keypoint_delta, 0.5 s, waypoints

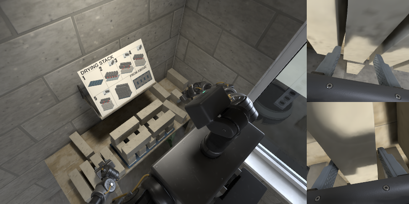R 306 1304 921, -25 92 29, -75 0 -66, 74. L -263 1263 356, -43 78 46, -73 0 -69, 63. Base. Camera 2068, 5 83 56, 100 -5 0

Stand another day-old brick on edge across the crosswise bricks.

R500500500 L499526499500499502501499501 B500500500
